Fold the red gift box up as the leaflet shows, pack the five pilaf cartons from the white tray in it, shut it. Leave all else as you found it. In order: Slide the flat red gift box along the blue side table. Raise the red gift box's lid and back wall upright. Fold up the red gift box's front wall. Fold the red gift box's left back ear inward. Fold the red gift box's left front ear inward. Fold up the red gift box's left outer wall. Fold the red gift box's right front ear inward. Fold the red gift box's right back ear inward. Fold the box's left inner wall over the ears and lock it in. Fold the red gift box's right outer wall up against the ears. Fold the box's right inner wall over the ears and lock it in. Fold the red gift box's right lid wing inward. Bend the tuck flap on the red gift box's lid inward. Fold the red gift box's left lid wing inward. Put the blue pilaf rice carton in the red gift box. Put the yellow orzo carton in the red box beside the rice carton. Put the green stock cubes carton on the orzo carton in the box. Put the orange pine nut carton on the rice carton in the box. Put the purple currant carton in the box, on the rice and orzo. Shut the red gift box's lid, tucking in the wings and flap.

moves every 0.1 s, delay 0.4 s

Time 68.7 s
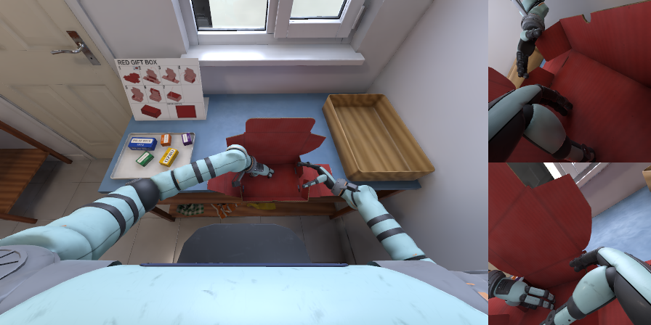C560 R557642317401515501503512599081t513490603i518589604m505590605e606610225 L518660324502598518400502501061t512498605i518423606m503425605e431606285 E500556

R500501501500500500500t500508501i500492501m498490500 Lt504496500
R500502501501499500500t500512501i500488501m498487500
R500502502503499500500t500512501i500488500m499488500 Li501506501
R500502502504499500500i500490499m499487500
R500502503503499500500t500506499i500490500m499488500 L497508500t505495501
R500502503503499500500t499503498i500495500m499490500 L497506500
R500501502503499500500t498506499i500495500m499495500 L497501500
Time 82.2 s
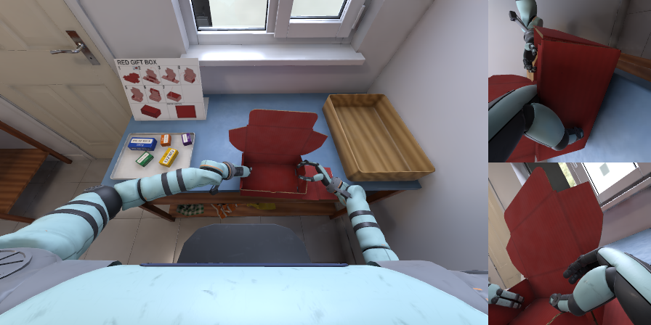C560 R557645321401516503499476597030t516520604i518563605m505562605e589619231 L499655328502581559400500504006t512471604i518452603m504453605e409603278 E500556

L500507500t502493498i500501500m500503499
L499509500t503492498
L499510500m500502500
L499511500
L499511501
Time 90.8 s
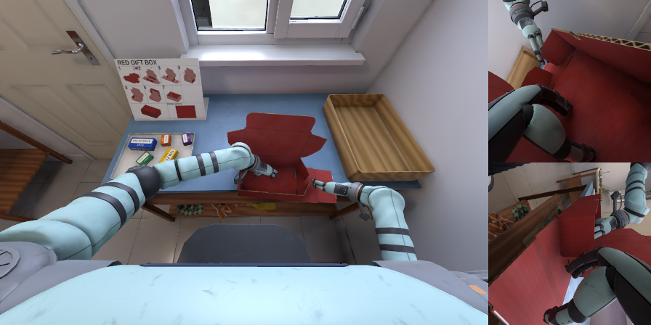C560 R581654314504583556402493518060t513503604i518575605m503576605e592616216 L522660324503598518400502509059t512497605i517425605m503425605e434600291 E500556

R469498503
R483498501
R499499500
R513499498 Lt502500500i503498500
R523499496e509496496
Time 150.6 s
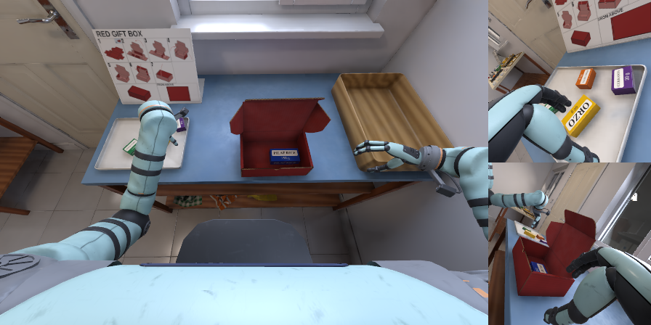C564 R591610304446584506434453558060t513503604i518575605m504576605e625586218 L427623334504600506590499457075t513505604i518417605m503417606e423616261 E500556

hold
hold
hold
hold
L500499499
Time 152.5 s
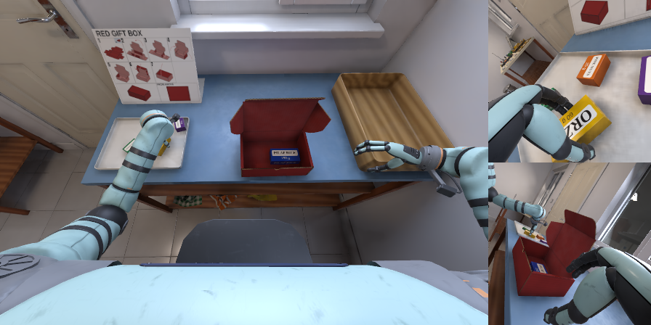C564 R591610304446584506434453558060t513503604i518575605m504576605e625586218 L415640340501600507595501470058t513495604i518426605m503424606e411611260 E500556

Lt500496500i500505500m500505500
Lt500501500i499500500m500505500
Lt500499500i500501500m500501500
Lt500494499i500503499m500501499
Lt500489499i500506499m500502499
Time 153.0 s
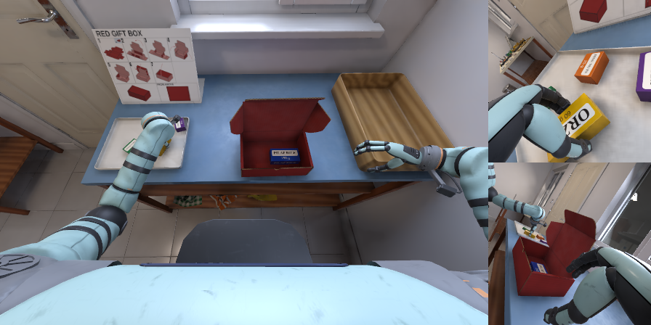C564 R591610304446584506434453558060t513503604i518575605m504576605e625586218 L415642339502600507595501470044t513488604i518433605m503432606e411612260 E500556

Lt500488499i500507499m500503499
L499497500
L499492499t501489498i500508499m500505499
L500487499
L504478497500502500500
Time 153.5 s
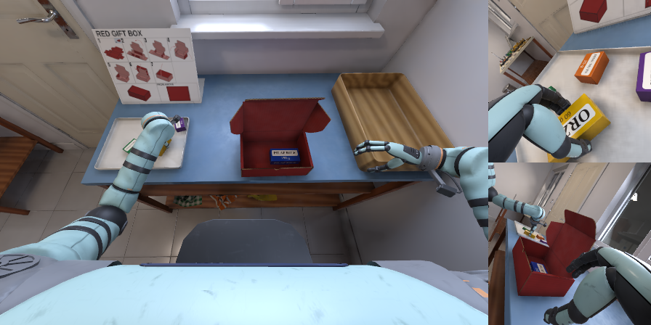C564 R591610304446584506434453558060t513503604i518575605m504576605e625586218 L415642339502600507595501470042t513488604i518434605m503434605e411612260 E500556

L509469495500504500500e510502503
L519467490500509500500e514504501
L530469486500513500500e519508498
L538477483500515500500e521509496
L543484481499516500500e521509494
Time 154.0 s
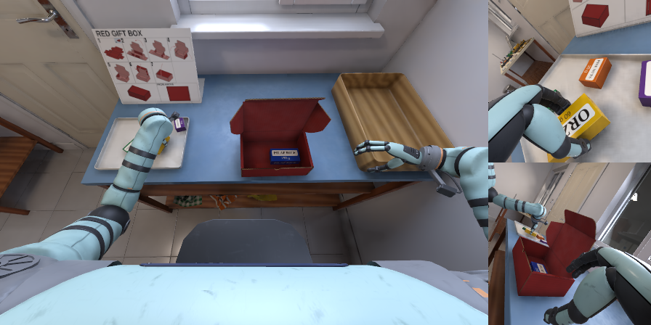C564 R591610304446584506434453558060t513503604i518575605m504576605e625586217 L416636339502600507595500469040t513487604i518435605m503434605e413612261 E500556

L546490480499517500500e520508492
L548495480500517500500
L549496480500517500500
L549496480499517500500
L549496481499518499500e516504497
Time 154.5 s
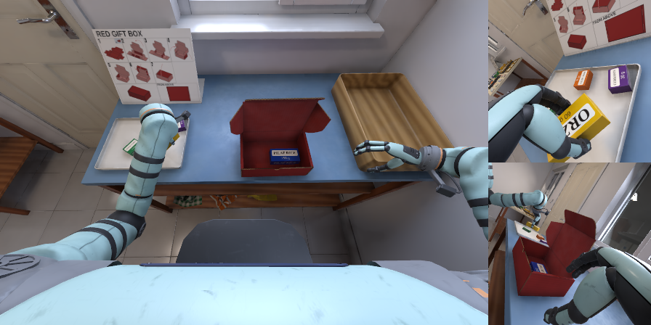C564 R591610304446584506434453558060t513503604i518575605m504576605e625586218 L433622332503600506585501447040t513487604i518435605m503434605e423616259 E500556

L549496481500518499500e513502500
L548496481500517499500e516501501
L549496483499517499500e517499504
L550497489499517500500
L551498495500517500500
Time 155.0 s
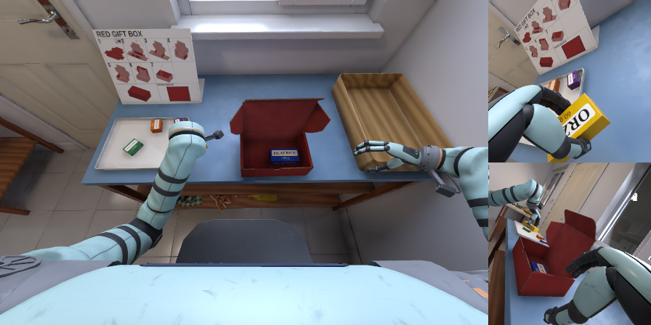C564 R591610304446584506434453558060t513503604i518575605m504576605e625586218 L460620321504600505563501423040t513487604i518435605m503434605e433620255 E500556

L551499501500517499500e509489527
L549500507499518499500e505484536
L545501515499517499500e503478543
L541501521500516499500
L531500519500513499500
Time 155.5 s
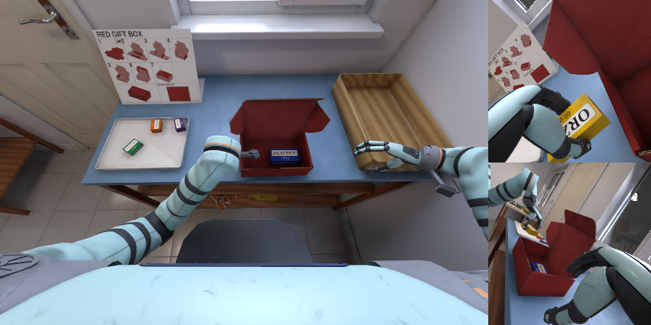C564 R591610304446584506434453558060t513503604i518575605m504576605e625586218 L487619315505600503536501407040t513487604i518435605m503434605e442618259 E500556

L520500513500508499500
L509499506500504498500
hold
hold
L499499500
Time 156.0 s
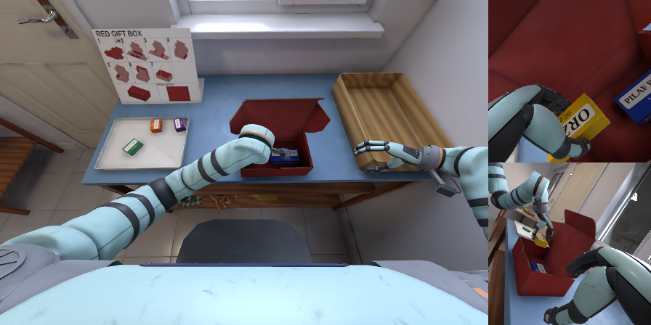C564 R591610304446584506434453558060t513503604i518575605m504576605e625586217 L511620322506600501507500400040t513487604i518435605m503434605e445607279 E500556

L499500500
L499507500
L499516500
L499527500e490499502
L499535499e488499502
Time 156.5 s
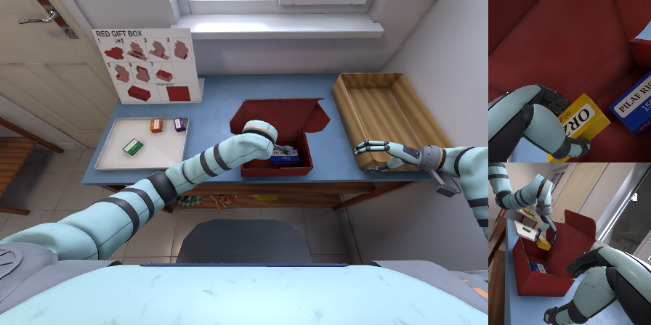C564 R591610304446584506434453558060t513503604i518575605m504576605e625586218 L514620324507600500503500400040t513487604i518435605m503434605e445605281 E500556

L499534499
L499529499
L499519499
L499509499
hold
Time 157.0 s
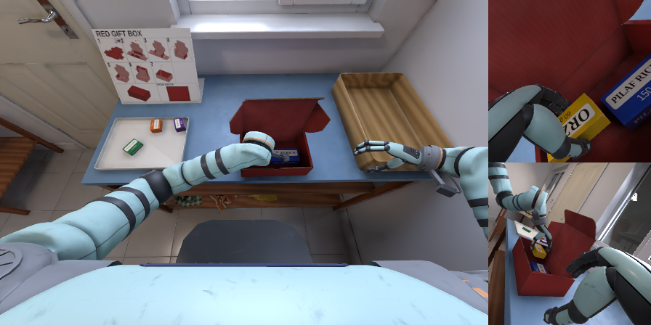C564 R591610304446584506434453558060t513503604i518575605m504576605e625586218 L514632324507600500503500400040t513487604i518435605m503434605e441605282 E500556

L499499499
hold
hold
hold
hold
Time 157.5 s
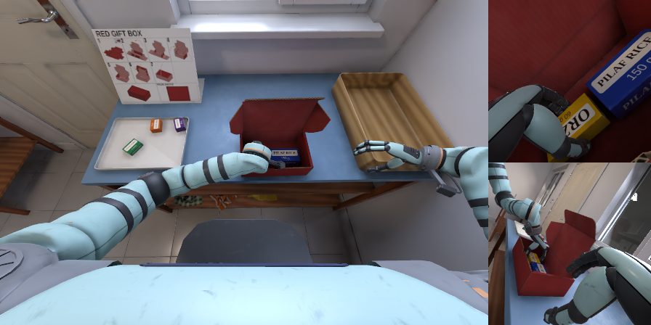C564 R591610304446584506434453558060t513503604i518575605m504576605e625586217 L514642324507600500503500400040t513487604i518435605m503434605e439606281 E500556

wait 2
Lt501494500i499504500m500502500
L499498499t500499500i500501500m500501500
Lt500501500i500499500m500499500
Lt500501500i500498500m500498500
Lt500502500i500498500m500497500
Lt500503500i500497500m500497500
Lt500508500i500492500m500492500
Lt500513500i500487500m500487500
Lt500512500i500487500m500488500
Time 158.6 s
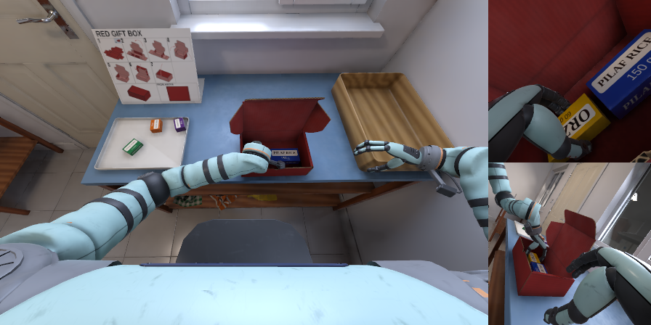C564 R591610304446584506434453558060t513503604i518575605m504576605e625586217 L514642324507600500503500400044t513489604i518433605m503432605e439606281 E500556

Li500492500
hold
hold
hold
hold
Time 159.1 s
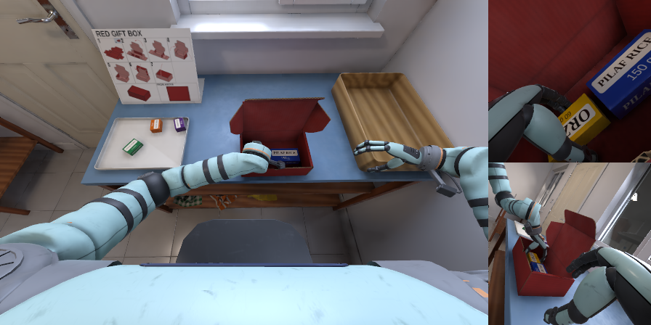C564 R591610304446584506434453558060t513503604i518575605m504576605e625586217 L514642324507600500503500400071t513502604i518419605m503419606e439606281 E500556

L499497499
L499494499
L499486499
L499475499e503497503
L498467497e505497503
L495462494e507500499
L487464488500498501500e505507492
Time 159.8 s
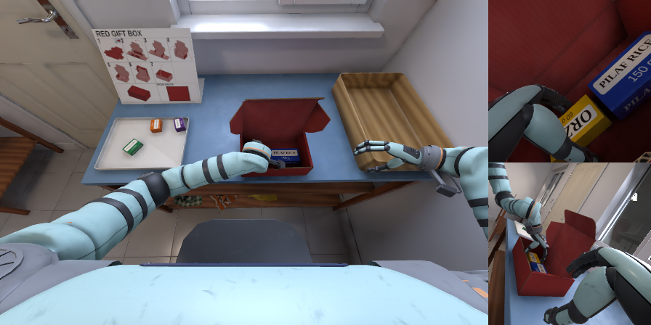C564 R591610304446584506434453558060t513503604i518575605m504576605e625586217 L514640324507600500503500400074t513504604i518417605m503418605e439606281 E500556

L477471482500496501500
L467480480500495500500
L457489482500495500500
L451496487500494501500e473512476
L448499493500494501500e466506481
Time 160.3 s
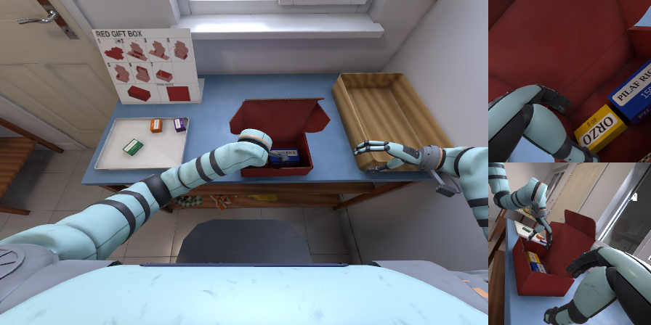C564 R591610304446584506434453558060t513503604i518575605m504576605e625586217 L509623321507600500505500400074t513504604i518417605m503418605e441607280 E500556

L448499500500494501500e463501485
L449500508500494501500e461495490
L451500514500494501500e460490495
L452499519500494500500e461486499
L453499523500494500500e464483500
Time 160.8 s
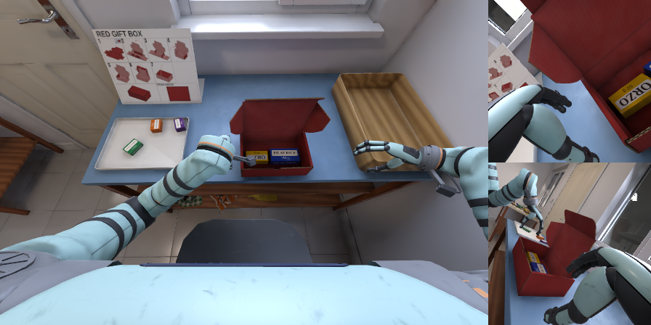C564 R591610304446584506434453558060t513503604i518575605m504576605e625586218 L485618315507600501515500401074t513504604i518417605m503418605e429614267 E500556

L453499524500494501500e467482498
L453499523500494500500e470482497
L454499522501493500500e473484495
L453499519501492500500
L453500514500489500500
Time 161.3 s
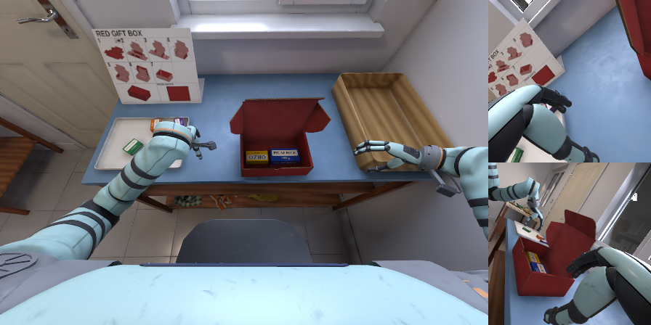C564 R591610304446584506434453558060t513503604i518575605m504576605e625586218 L462619323507600502524500403074t513504604i518417605m503418605e407608264 E500556

L452502507500486501500
L452504502501484501500
L451504500501483500500
L451504499500482500500
L452504499500482501500
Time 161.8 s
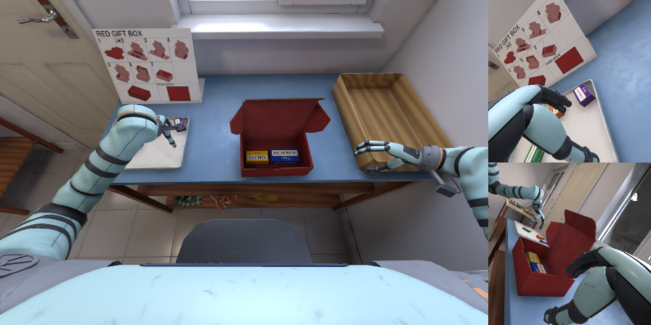C564 R591610304446584506434453558060t513503604i518575605m504576605e625586218 L433619335507600503542500409074t513504604i518417605m503418605e394600261 E500556

L452504499500482501500e491494491
L454506500500482501500e492494494
L457510501500482501500
L465512503500485501500
L477511504500490500500
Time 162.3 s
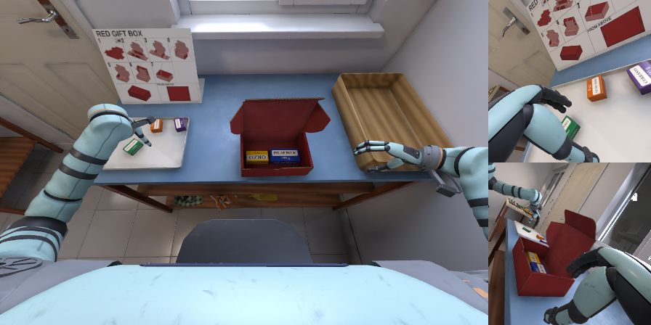C564 R591610304446584506434453558060t513503604i518575605m504576605e625586218 L407622336505600505569500427074t513504604i518417605m503418605e387597253 E500556

L488508503501494500500
L496503501501497501500
hold
L500498499
hold
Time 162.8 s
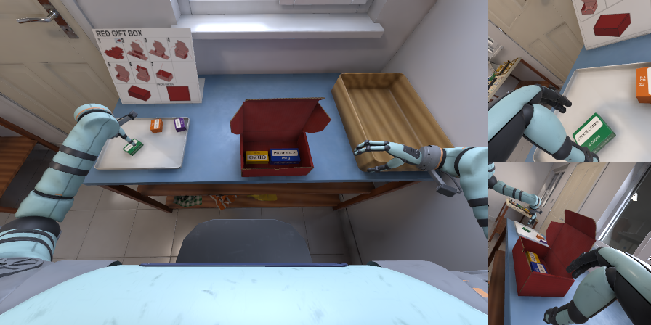C564 R591610304446584506434453558060t513503604i518575605m504576605e625586218 L388628337504600506585500448074t513504604i518417605m503418605e386596251 E500556

L500503499t500494500i500505500m500505500
L501509499
L501516499t500494500
L501523499500501500500t500495500i500504500m500505500
L500523499t500494500i500504500m500505500
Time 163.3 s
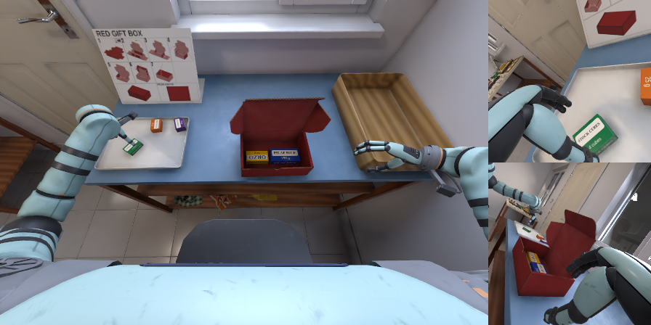C564 R591610304446584506434453558060t513503604i518575605m504576605e625586218 L388629338503600506586501449074t513504604i518417605m503418605e386596252 E500556

L500517499i500504500m500505500
L500510499t500495500i500504500m500505500
L500504499t500495500i500504500m500505500
L500500499t500495500i500504500m500505500
Lt500495500i500504500m500505500
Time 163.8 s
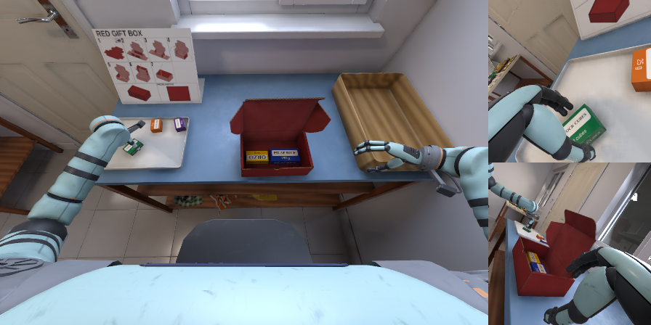C564 R591610304446584506434453558060t513503604i518575605m504576605e625586218 L388640338503600506586501449057t513495604i518425606m503426605e387598250 E500556

Lt500496500i500505500m500505500
Lt500496500i500505500m500506500
Lt500501500i500505500m500501500
Li500505500
Lt500497500i500501500m500502499
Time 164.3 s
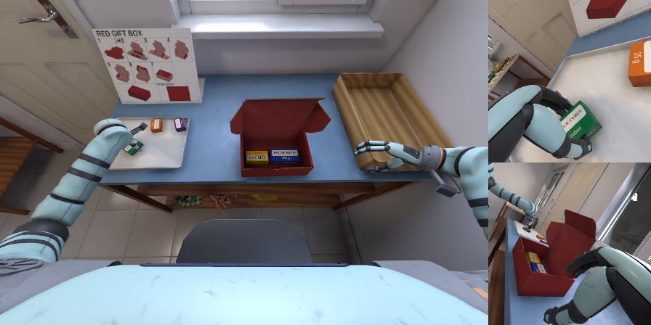C564 R591610304446584506434453558060t513503604i518575605m504576605e625586218 L388642338503600506586501449044t513488604i518431605m503433606e388599250 E500556

Lt500491499i500503499m500504499
Lt500486498i500505499m500505499
L500498499
L500493499i500507499m500505499
L500486499t501489499
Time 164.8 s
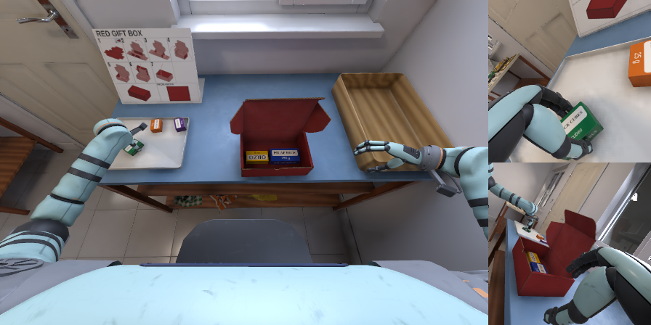C564 R591610304446584506434453558060t513503604i518575605m504576605e625586218 L388642338503600506586501449042t513489605i518435606m503435605e388599250 E500556

L503477499500502500500m500506499e495493502
L509469498500505500500i499507499e494492503
L519466497500509500500e496494503
L531468497500514500500e498496504
L540475497500517500500e500498506
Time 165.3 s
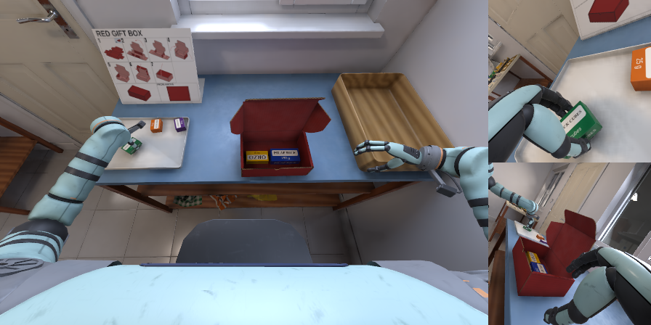C564 R591610304446584506434453558060t513503604i518575605m504576605e625586218 L388638338503600506586501448039t513487604i518435605m503435605e388599250 E500556

L546483496500518499500
L548489495500519499500
L549493495499519500500
L551494495499519500500
L551494495500519499500
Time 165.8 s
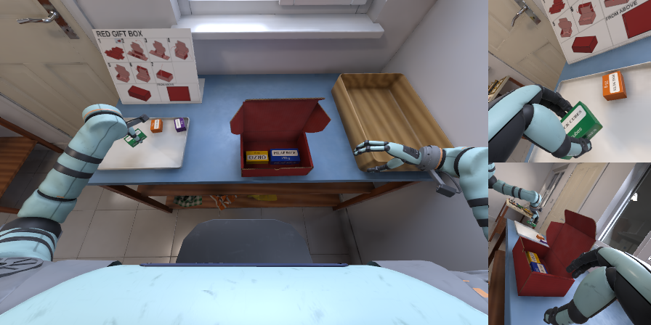C564 R591610304446584506434453558060t513503604i518575605m504576605e625586218 L404623336504600506571501430039t513487605i517436605m503436605e386596252 E500556

L550494492500517499500
L550495488500514499500
L549497484500511499500
L548498480500508499500e523512510
L548498477500507500500
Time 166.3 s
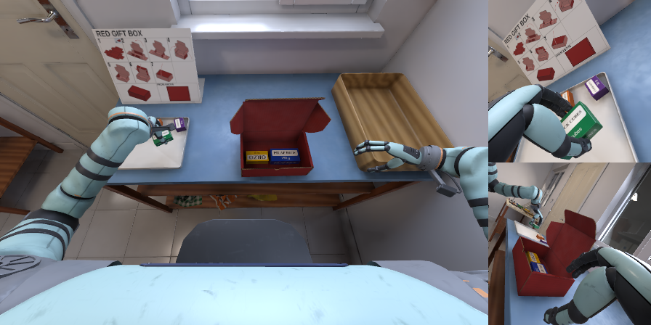C564 R591610304446584506434453558060t513503604i518575605m504576605e625586218 L431619334505600503543501410039t513487605i517436605m503436605e391599257 E500556

L548499476500506500500
L549499477500506499500
L548499478500506499500e539515505
L549499481499506500500t499488498i500506499e540512506
L550498488499506500500e542508509
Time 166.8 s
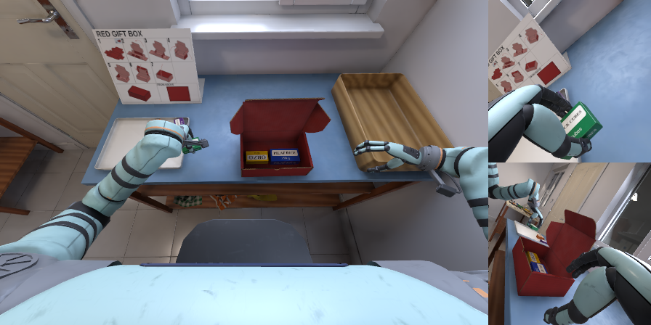C564 R591610304446584506434453558060t513503604i518575605m504576605e625586218 L459619324506600503526501403039t513487605i517436605m503436605e403606263 E500556

L551498495500507499500e540502514
L550499502500507499500e536496519
L548500510500506499500e531489525
L545500519500506499500e525481531
L537500521500505499500e519480529
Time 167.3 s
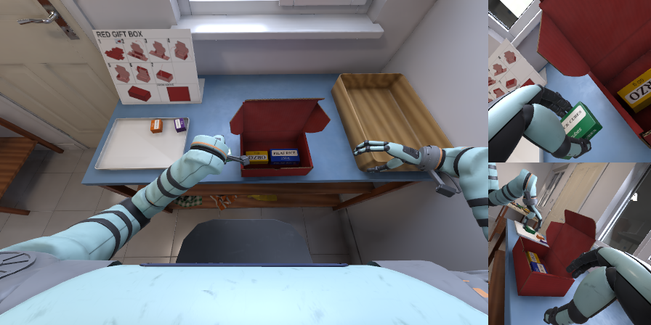C564 R591610304446584506434453558060t513503604i518575605m504576605e625586218 L486619315506600501515500401039t513487604i517436605m503436605e425614266 E500556

L525500517500504499500e512483522
L513499511
L504498505
hold
hold
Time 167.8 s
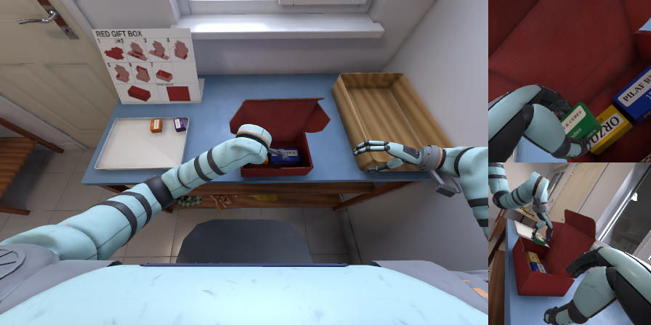C564 R591610304446584506434453558060t513503604i518575605m504576605e625586218 L510620322506600500504500400039t512487604i517436605m503436605e442607279 E500556

hold
L499505499
L499512499
L499520500t501488499
L499526500
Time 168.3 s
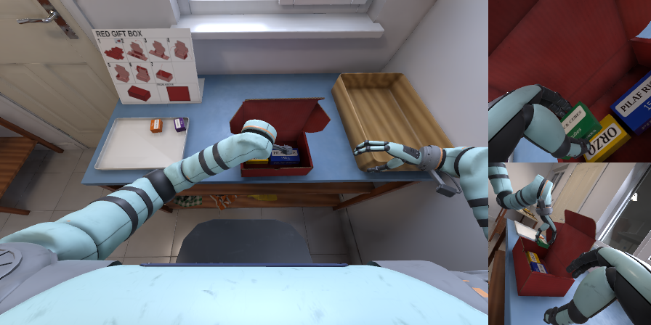C564 R591610304446584506434453558060t513503604i518575605m504576605e625586218 L513620324507600500503500400039t512487604i517436605m503436605e444605282 E500556

L499525500e491499501
L499520499
L499513499
L499506499
L499501499
